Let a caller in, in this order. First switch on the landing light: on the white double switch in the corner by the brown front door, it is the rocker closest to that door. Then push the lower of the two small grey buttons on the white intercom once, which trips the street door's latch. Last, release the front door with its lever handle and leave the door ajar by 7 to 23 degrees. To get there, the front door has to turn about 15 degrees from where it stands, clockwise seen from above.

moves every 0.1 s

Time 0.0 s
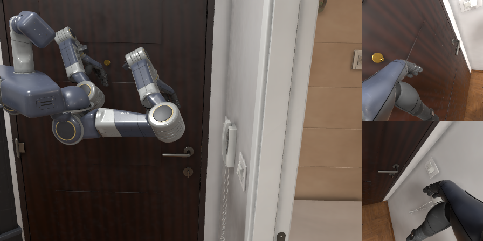C517 R485594589500600500571500571096t515488623i521606624m504606625r487607622l472604602e494578506 L411583645500600500429500430096t515512623i521394624m504394625r487393622l472396602e420579580

R498499500 L498500500
R498502500 L498503500
R498509500e500510500 L498509500e500510500
R498517500e500518501 L498517500e500518501
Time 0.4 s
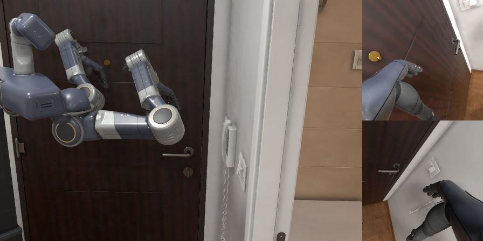C517 R485596589500600500571500571096t515488623i521606624m504606625r487607622l472604602e494580505 L411585645500600500429500430096t515512623i521394624m504394625r487393622l472396602e420581580

R498520500e500522501 L498520500e500521501
R498517500e500519501 L498518500e500519501
R498511500e500513501 L498512500e500513501
hold
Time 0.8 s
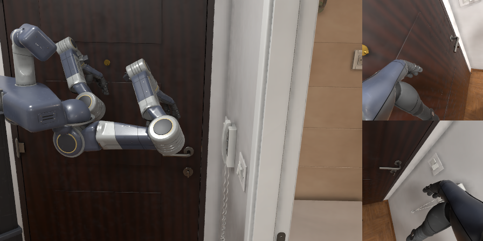C517 R485604589500600500571500571096t515488623i521606624m504606625r487607622l472604602e494588506 L411593645500600500429500430096t515512623i521394624m504394625r487393622l472396602e420589580

hold
hold
hold
hold
R499500500t502501500i500502499
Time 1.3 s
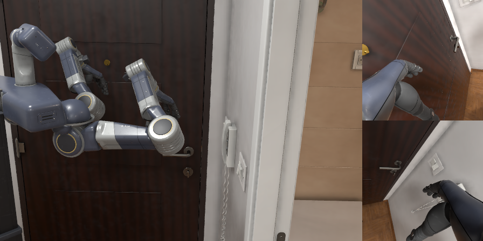C517 R485604589500600500571500571096t515488623i521606624m504606625r487607622l472604602e494588506 L411593645500600500429500430096t515512623i521394624m504394625r487393622l472396602e420589580

Rt527518502i501506497m500506499r500502499
Rt554548492i503523487m500519496r499511496l498503498
Rt555575473i505533479m500533488r497525488l495507495
Rt523587456i505532475m500533484r496528484l491514489
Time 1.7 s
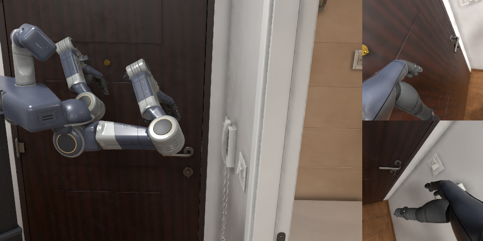C517 R485604589500600500571500571085t559519621i523618619m504621623r487615619l471605602e494588506 L411593645500600500429500430096t515512623i521394624m504394625r487393622l472396602e420589580

Rt487570460i503520481m501521486l491515486
Ri501507492m501510491r498510491l493511489
Rt485514493i500500499m500505494r499505495
Rt494500504i501497503m500487510r500498502l499502498
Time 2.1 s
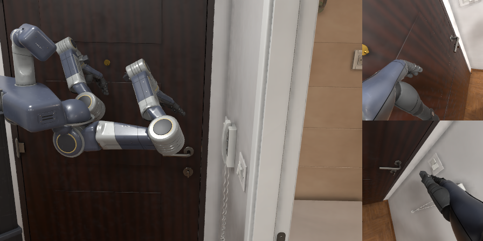C517 R485604589500600500571500571029t561601576i526641601m505649606r483640603l461619590e494588506 L411593645500600500429500430096t515512623i521394624m504394625r487393622l472396602e420589580

Rt494490512i502487511m500437521r502458520l501484511
Rt487484516i503481513m501398491r506410503l509442513
Rt479483512i502481512m501413448r507407457l516421483
Rt482487506i501488506m502458444r504446441l513442455
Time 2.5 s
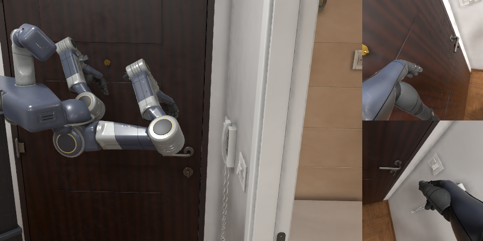C517 R485604589500600500571500571000t544587592i529616619m505546598r489549602l468558600e494588506 L411593645500600500429500430096t515512623i521394624m504394625r487393622l472396602e420589580

Rt489492502l510478458
Rt496496500i500498500
Rt499497502i500502499m500501495r500501494l501500494
R500501503501501499500t500498501l500501496 L498505501499500500500e499499497
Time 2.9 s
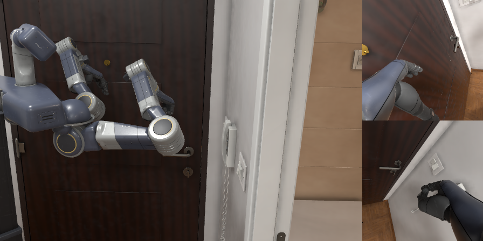C517 R485604589500600500571500571000t533579594i528607624m506539568r490537563l478536558e494588506 L411593645500600500429500430096t515512623i521394624m504394625r487393622l472396602e420589580

R504506510502502496500t500499500i501503498m500501497r500501497 L498519504497500502500e498501491
R508511517504504493500i501503498 L497534506495500505500e497503486
R512514524506506491500 L495547507494500507500e496504484
R515517528506507490500 L492555506493500507500e496503484
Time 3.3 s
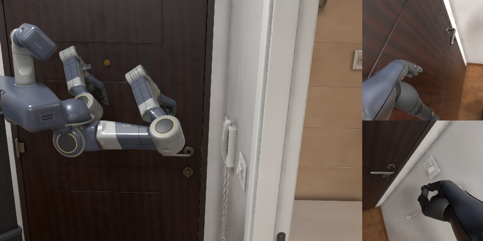C517 R489608594507600504574492567000t533578594i529606624m506540564r490538559l478537555e495589509 L410604647494600494429492430096t515512623i521394624m504394625r487393622l472396602e418590575

R517518528506507489500 L490557503493500507500e496502487
R517517528507507489500 L487556499493500508500e498507492
R518516528507507489500 L483555496493500508500e501515498
R519517528507507489500 L481554493493500507500e502521502
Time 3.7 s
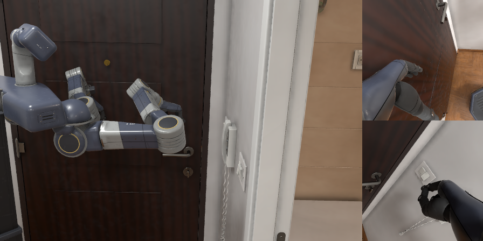C517 R499617609526596512578472556000t533578594i529606624m506540564r490538559l478537555e496591517 L405633647481596481432473432096t515512623i521394624m504394625r487393622l472396602e418593572

R519517527507507489500 L478553490493500507500
R520517527507507489500 L476551488494500507500
R521516527507507489500e500511524 L474549485494500507500e498524498
R521516526507507489500e499511525 L472547482493500507500e497524498
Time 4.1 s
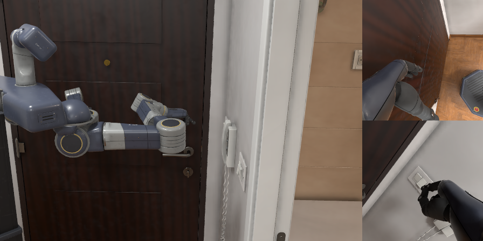C517 R508623620540590517578456545000t533578594i529606624m506540564r490538559l478537555e496596527 L396653643472592472435460435096t515512623i521394624m504394625r487393622l472396602e418604572

R522515526507507489500e498513525 L470546480493500507500e494533498
R523515525507506489500e496514526 L469544479494500506500e493530496
R524515524506507489500e495515525 L468542478494500506500
R526515524506507489500e493514528 L468541476493500507500
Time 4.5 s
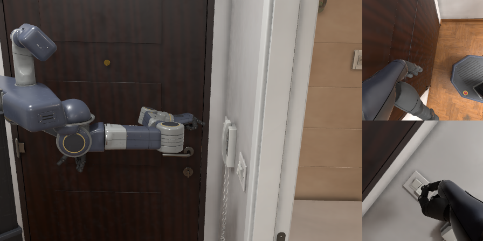C517 R521631633558579521572438531000t533578594i529606624m506540564r490538559l478537555e495602538 L380676632461584462440445441096t515512623i521394624m504394625r487393622l472396602e415617570

R527514523507507490500 L466539475493500507500
R526512519506505491500 L467535475494500506500
R524509514503503495500 L472529478495500505500
R520504509 L479521483496500504500
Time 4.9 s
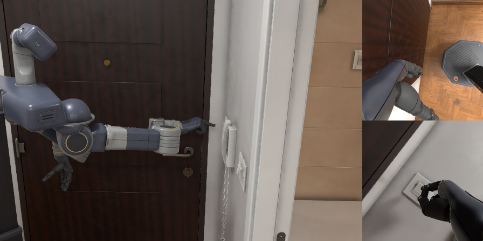C517 R534636642569570521566428521000t533578594i529606624m506540564r490538559l478537555e492607548 L366691621453575454447434447096t515512623i521394624m504394625r487393622l472396602e411625568

R514502505 L486514488497500503500
R508501502 L491508493
R503499500 L495503497
Re500497502
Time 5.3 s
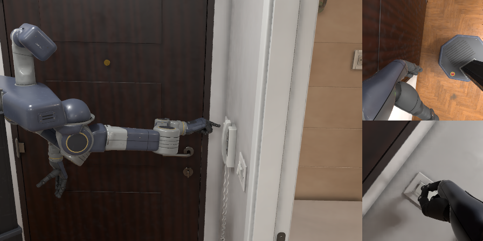C517 R539637643569570521567428521000t533578594i529606624m506540564r490538559l478537555e491608549 L362696618451573452449431449096t515512623i521394624m504394625r487393622l472396602e410627568

hold
hold
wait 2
R498499499 L498500499
hold
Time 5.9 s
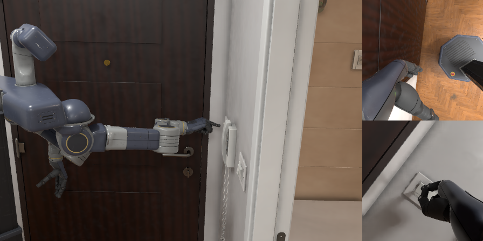C517 R538637643569570521566428520000t533578594i529606624m506540564r490538559l478537555e491607549 L362695618451573452449431449096t515512623i521394624m504394625r487393622l472396602e410627568

hold
R498499500
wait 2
R501500499
R505501499
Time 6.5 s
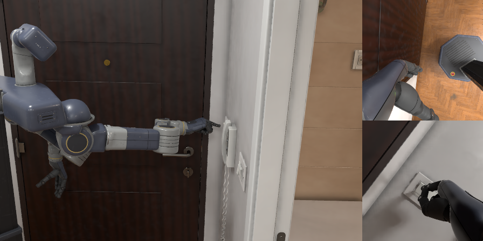C517 R539637643569570521566428521000t533578594i529606624m506540564r490538559l478537555e491607549 L362695618451573452449431449096t515512623i521394624m504394625r487393622l472396602e410627568

R507500500
R508499500
R507499500
R506499499
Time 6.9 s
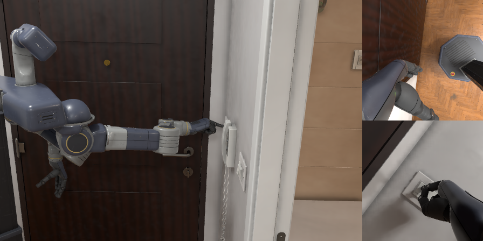C517 R543637643569570521566428521000t533578594i529606624m506540564r490538559l478537555e491608549 L362695618451573452449431449096t515512623i521394624m504394625r487393622l472396602e410627568

R505499499i500504498
R502500499
R491500495500500500500i500505497
R477500490i500506496e502500495
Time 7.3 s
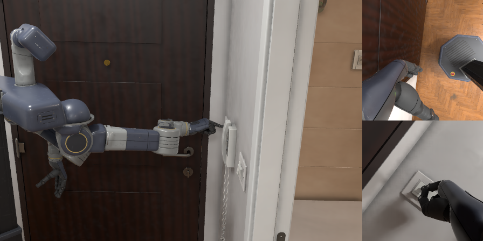C517 R541637642569569521566428521000t533578594i528606624m506540564r490538559l478537555e492608548 L362696618451573452448431449096t515512623i521394624m504394625r487393622l472396602e410627568

R467500476500502500500i500505497e505499485
R463499457500505500500i501504498e507500476
R469499444500506500500e507503469 L497499499500500500500
R479499439500507500500e507502462
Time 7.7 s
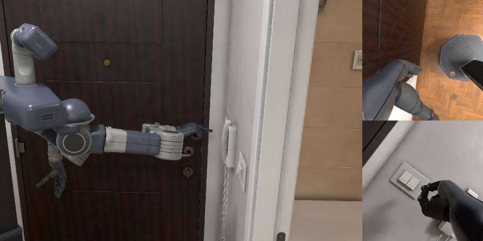C517 R528637626570569518567428517000t533578594i528607624m506540564r490538559l478537555e495608537 L362695618451573452449431449096t515512623i521394624m504394625r487393622l472396602e410627568

R488501437499507500500e505502458
R493501436499507500500e503499454 L500500500
R496501435500506500500e499498450
R499500436500505500500e495496446
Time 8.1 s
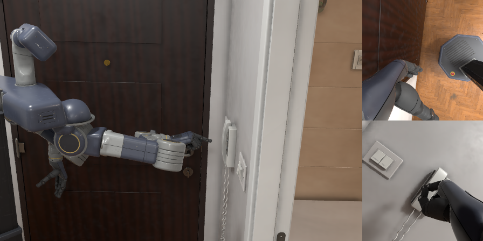C517 R525638594572569511568428510000t533578594i529606624m506540564r490538559l478537555e495608516 L362695618451572452449431449096t515512623i521394624m504394625r487393622l472396602e410627568

R505499444e491492447
R511499455e488490453
R514499471e490491466
R515500487e494494483
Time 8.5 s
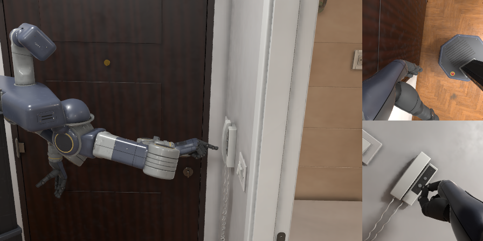C517 R530638577572569510569428509000t533578594i529606624m506540564r490538559l478537555e491604496 L362695617451573452449431449096t515512623i521394624m504394625r487393622l472396602e410627568

R510499496
R503499499
hold
hold
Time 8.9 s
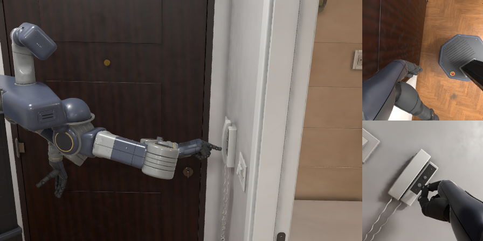C517 R532638576572569509569428509000t533578594i529606624m506540564r490538559l478537555e490603494 L362695618451572452449431449096t515512623i521394624m504394625r487393622l472396602e410627568

hold
hold
R503500506
R508502511
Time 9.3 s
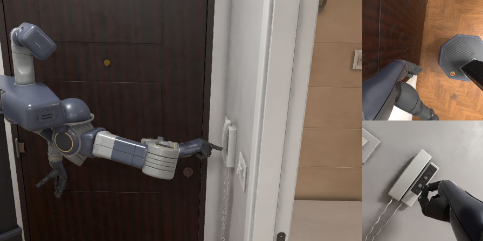C517 R534638578572569510569428509000t533578594i529606624m506540564r490538559l478537555e490604494 L362695617451573452449431449096t515512623i521394624m504394625r487393622l472396602e410627568

R509502508499501501500
R508500503
R506499501500500500500
R504499500i500503498
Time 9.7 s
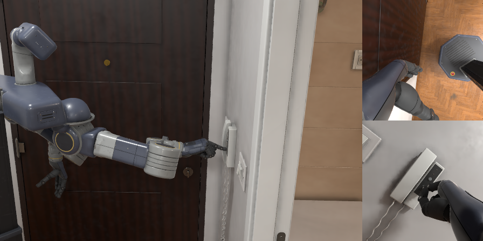C517 R537639579571570509569428509000t533578594i528606624m506540564r490538559l478537555e491604496 L362695618451573452449431449096t515512623i521394624m504394625r487393622l472396602e410627568

R503499499i500504497
R500499499500500500500i500505497e501495499
R488499499500497502500i500506496
R473499499499493504500i500507495
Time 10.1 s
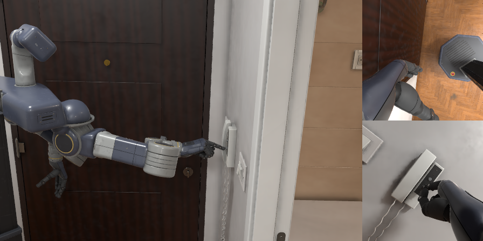C517 R534639579570571511570430512000t533578594i528608623m506540564r490538559l478537555e491603495 L362695618451573452449431449096t515512623i521394624m504394625r487393622l472396602e410628568

R458499501496484508500e491485479 Le499500500
R449499506493475511500i500501499e487474472 Le499500500
R450502514492472513500e488469479
R457505523490473514500i500499501
